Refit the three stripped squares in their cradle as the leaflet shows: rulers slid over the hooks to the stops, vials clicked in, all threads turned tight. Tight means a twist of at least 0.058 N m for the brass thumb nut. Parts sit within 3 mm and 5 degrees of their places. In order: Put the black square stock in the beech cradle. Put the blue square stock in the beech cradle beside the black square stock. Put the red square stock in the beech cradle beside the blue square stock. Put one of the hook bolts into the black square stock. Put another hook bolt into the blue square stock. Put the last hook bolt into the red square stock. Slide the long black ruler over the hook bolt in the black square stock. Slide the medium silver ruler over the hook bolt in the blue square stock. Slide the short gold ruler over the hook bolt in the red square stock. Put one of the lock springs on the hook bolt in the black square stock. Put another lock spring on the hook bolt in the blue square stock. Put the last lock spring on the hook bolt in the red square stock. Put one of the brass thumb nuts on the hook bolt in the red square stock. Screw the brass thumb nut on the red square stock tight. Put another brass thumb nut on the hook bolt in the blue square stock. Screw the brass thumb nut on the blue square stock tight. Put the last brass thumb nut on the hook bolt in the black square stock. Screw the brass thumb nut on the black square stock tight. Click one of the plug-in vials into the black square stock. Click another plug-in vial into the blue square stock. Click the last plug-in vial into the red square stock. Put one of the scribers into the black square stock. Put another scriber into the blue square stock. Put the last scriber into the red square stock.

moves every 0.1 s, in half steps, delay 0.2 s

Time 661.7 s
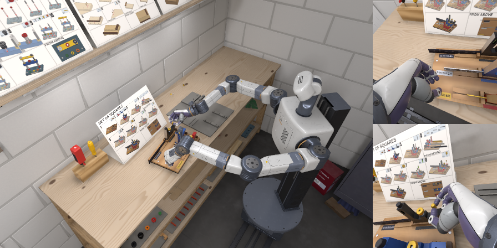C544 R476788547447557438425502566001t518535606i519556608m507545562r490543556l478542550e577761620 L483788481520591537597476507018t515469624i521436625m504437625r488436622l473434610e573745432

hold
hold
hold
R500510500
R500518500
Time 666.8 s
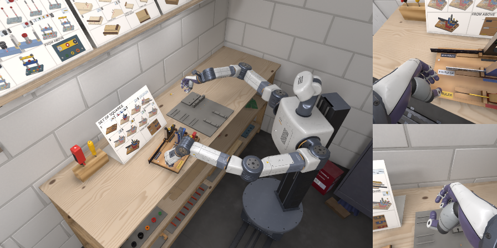C544 R490759594448581473450497586012t517528607i517567608m506543574r490540566l479539559e587745630 L483787474519591537597476510018t515469624i521436625m504437625r488436622l473434610e575745425

L499502496 B526522560
B523517552
B517511537
B508505518
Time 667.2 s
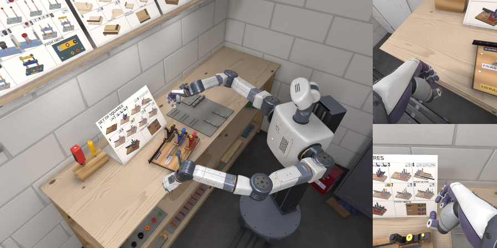C544 R469759550454582465435496576012t517528607i517567608m506543574r490540566l479539559e560745605 L483788431512591540593476527018t515469624i521436625m504437625r488436622l473434610e582745400

hold
hold
hold
hold
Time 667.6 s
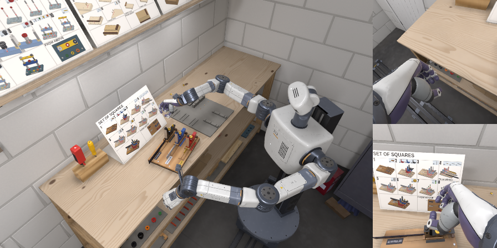C544 R465759539456582463432496573012t517528607i517567608m506543574r490540566l479539559e555745600 L484788421510591541592476531018t515469624i521436625m504437625r488436622l473434610e584745396

hold
hold
hold
hold
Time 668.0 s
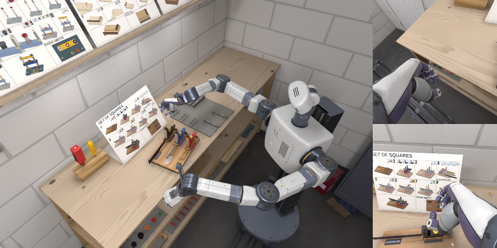C544 R465759539456582463432496573012t517528607i517567608m506543574r490540566l479539559e555745600 L484788421510591541592476531018t515469624i521436625m504437625r488436622l473434610e584745396

hold
hold
R500498522499500494500t500502499i500498499
R502498551497500485500t500504498i500496498m500500498r500500497l500500498
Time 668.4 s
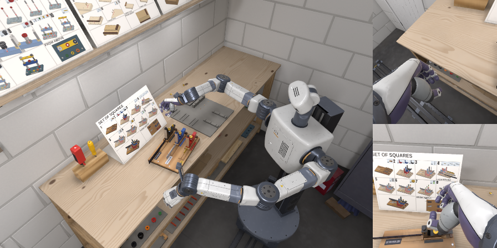C544 R465759539456582463432496573012t517528607i517567608m506543574r490540566l479539559e555745600 L484788421510591541592476531018t515469624i521436625m504437625r488436622l473434610e584745396

R502504586496500477500t500501499i500498499m500501500r500500499l500499500
R503516602495502473500t500499501i500500501m500500501r500500501l500500501
R503526615497504471500
R503532613499506473500m500500501
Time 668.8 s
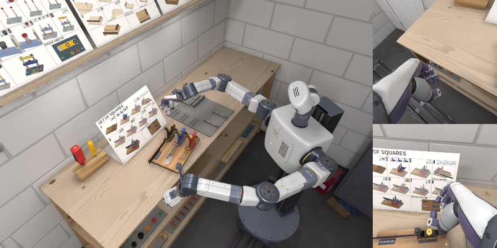C544 R466759550465585462432505573009t517530605i518565607m506544573r490540565l479539559e559745604 L484787421510591541592476531018t515469624i521436625m504437625r488436622l473434610e584745396

R503534611501510476500
R506536609503512476500
R505536611504514478500
R506536609506514481500
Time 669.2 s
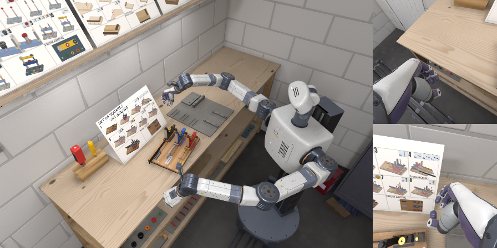C544 R467766572478590462438517577011t517528607i518565608m506543574r490540566l479539560e564746607 L484788421510591541592476531018t515469624i521436625m504437625r488436622l473434610e584745396

R506536609509516483500
R506538607513518484500
R504540607515518485500
R504540605517518485500
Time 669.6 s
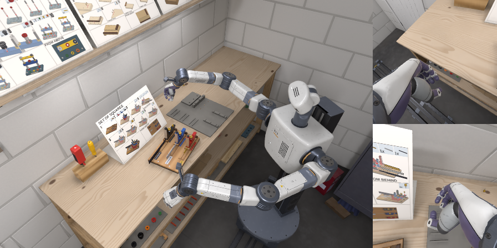C544 R468773594487594467448522583011t517528607i518565608m506543574r490540566l479539560e566747608 L484788421510591541592476531018t515469624i521436625m504437625r488436622l473434610e584745396

R504542605521520488500
R506544605525520488500
R505544603529520489500e491500494 Le500500502
R505544601530518490500
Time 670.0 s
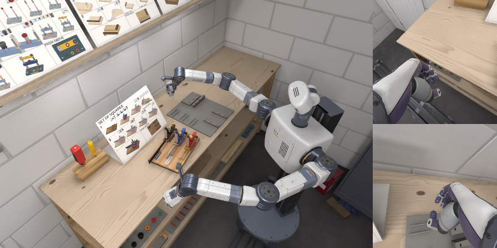C544 R470781615493598480461516591011t517528607i518565608m506543574r490540566l479539560e565748608 L484788421510591541592476531018t515469624i521436625m504437625r488436622l473434610e584745396

R504544598532518492500
R504548596534516492500
R503548592534514492500
R503548582534512492500
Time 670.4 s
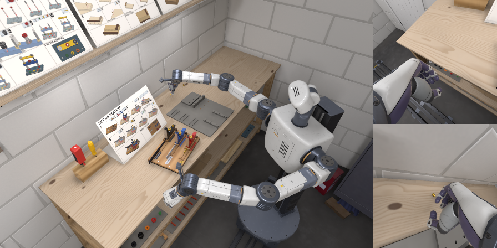C544 R471790636498600500473499596011t517528607i518565608m506543574r490540566l479539560e561749605 L484788421510591541592476531018t515469624i521436625m504437625r488436622l473434610e584745396

R503542560527508495500
R501534537519506497500
R501520518
hold
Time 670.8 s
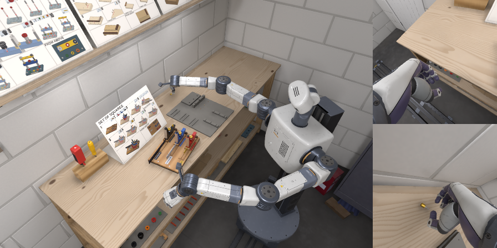C544 R472799651504598519480482596011t517528607i518565608m506543574r490540566l479539560e558752602 L484788421510591541592476531018t515469624i521436625m504437625r488436622l473434610e584745396

hold
hold
R494514501
R489528504500500498500
R483540505
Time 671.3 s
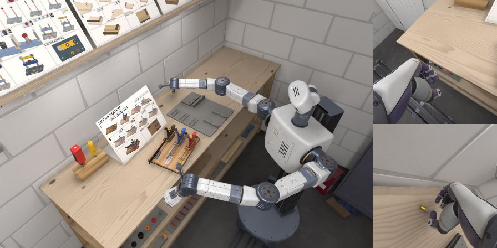C544 R472800652504597522481479596011t517528607i518565608m506543574r490540566l479539560e557752601 L484787421510591541592476531018t515469624i521436625m504437625r488436622l473434610e584745396

R485538505500502500500
R489530504
R495518503
R500512500
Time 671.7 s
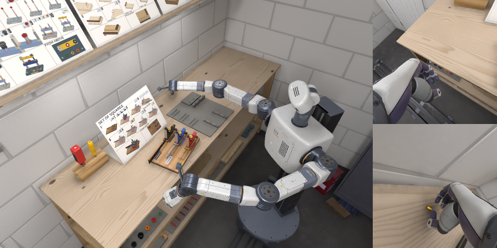C544 R469807653505597522481480596011t517528607i518565608m506543574r490540566l479539560e551756596 L484788421510591541592476531018t515469624i521436625m504437625r488436622l473434610e584745396

R500512500
hold
hold
hold
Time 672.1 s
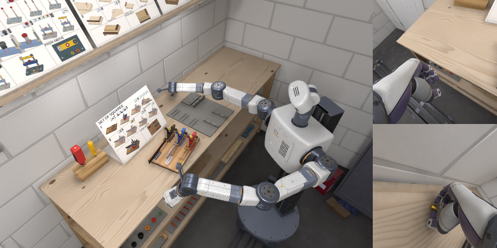C544 R469810653505597522482479596011t517528606i518565608m506543574r490540566l479539560e551757595 L484787421510591541592476531018t515469624i521436625m504437625r488436622l473434610e584745396

Rt500505500i500495500
hold
Ri501495500
Ri501494500
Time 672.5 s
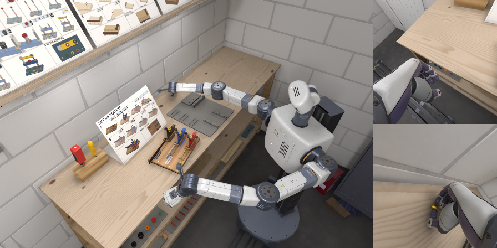C544 R469810653505598522482480596006t517532607i518562608m506543574r490540566l479539560e551757595 L484788421510591541592476531018t515469624i521436625m504437625r488436622l473434610e584745396

R500502500i501494500
Rt500502500i500494500
Rt501500500i500499499
Rt501501499i501498498m500500499r500500499l500500499
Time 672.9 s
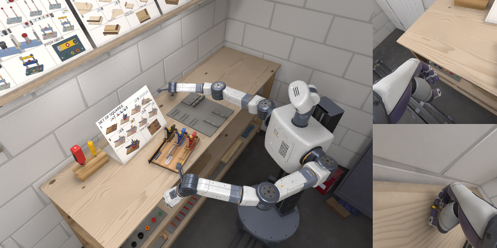C544 R469810653505598522482479596001t517533607i519556609m506543574r490540566l479539560e551757595 L484788421510591541592476531018t515469624i521436625m504437625r488436622l473434610e584745396

Rt501503498i501496497m500500497r500500497l500500497
Rt500503498l501500497
Rt500503498i500496498m500500497r500500497
R500494500m500500497r500500497l501501498
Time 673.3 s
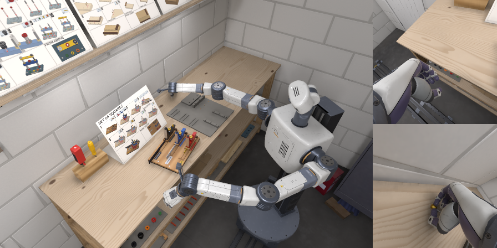C544 R469810653505597522482479596001t518534606i519556608m506543572r490540564l479539557e551757595 L484788421510591541592476531018t515469624i521436625m504437625r488436622l473434610e584745396

R500486500m500500497r500500497l500500498
R500472500i501495498m500500497r500500497l500500498
R500464500m500500497l500500498
R500472500
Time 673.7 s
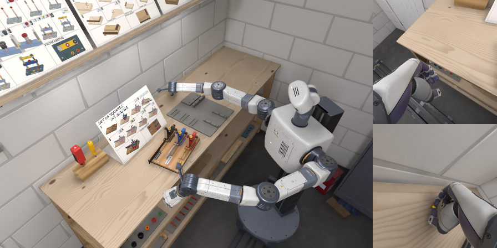C544 R469808653505597522482479596001t518534606i519556608m506544568r490540560l479540555e551756595 L484788421510591541592476531018t515469624i521436625m504437625r488436622l473434610e584745396

Rm500501498r500501498l500501498
hold
hold
Rm500500499r499502499
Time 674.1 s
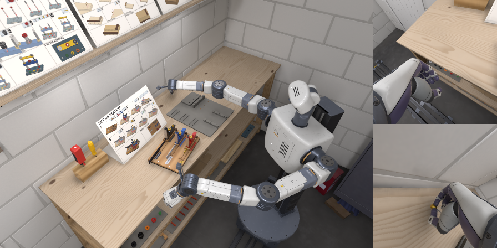C544 R469804653505597522482479596001t518534606i519556608m506544565r490541558l479541553e552754596 L484788421510591541592476531018t515469624i521436625m504437625r488436622l473434610e584745396

R502496500 L500498500
R501474494500498500500e506482511 L500488500
R501448486500496500500 L500474500
R499426461500488500500 L500460500
R500420435500482500500 L502456498
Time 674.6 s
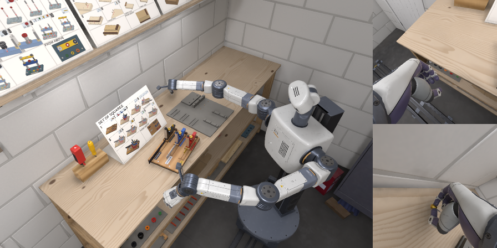C544 R469801653505597522481479596001t518534606i519556608m506544564r490542557l478541552e553752598 L484786421511591541592476531018t515469624i521436625m504437625r488436622l473434610e583745396

R498426412500476500500 L502462500
R499438398500472500500 L500472500
R499454390500468500500
R497464385500468498500 L498496500
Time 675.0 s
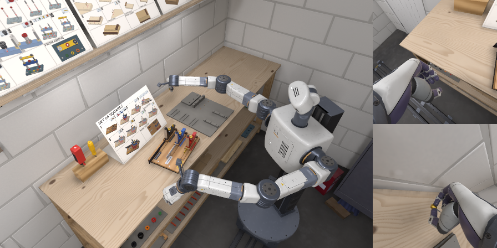C544 R469787640501597523469479593001t518534606i519556608m506544564r490542557l478541552e560748604 L484778421510591541592476531018t515469624i521436625m504437625r488436622l473434610e583741398

R498470384500468498500
R498476384498468498500
R498482382498466500500
R498488382498466500500
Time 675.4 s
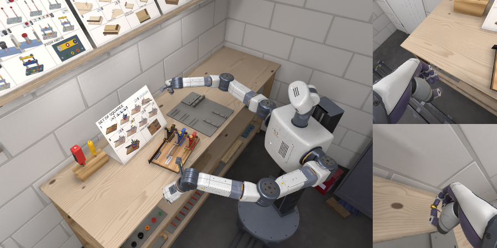C544 R468780618497597523450478584001t518534606i519556608m506544564r490542557l478541552e563748607 L484777421510591541592476531018t515469624i521436625m504437625r488436622l473434610e583741398

R498494382498466500500e491494494
R498498382498466500500e486492489 Le500496500
R497502379498466500500
R498506382500466500500
